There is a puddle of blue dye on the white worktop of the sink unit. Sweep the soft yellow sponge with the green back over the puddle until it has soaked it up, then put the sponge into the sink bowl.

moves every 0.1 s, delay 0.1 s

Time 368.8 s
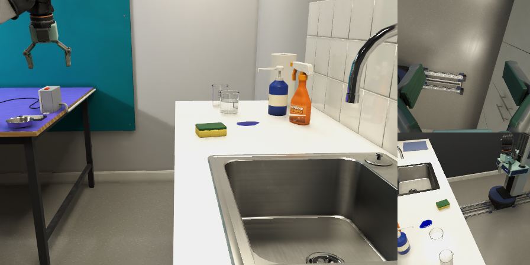C516 R388534541498597523597497525096e376490511

hold
B502500500
B508500500
B516500501
B524500501
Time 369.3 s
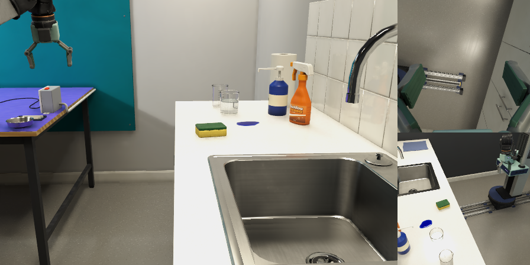C516 R390534542498597523597496525096e377490511

B532500502
B539500502
B546500502
B551500502
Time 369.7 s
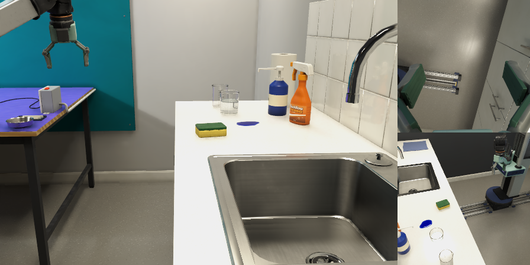C516 R405534543498597523597496525096e390490513

B556500503
B561500503
B565499503
B567499503
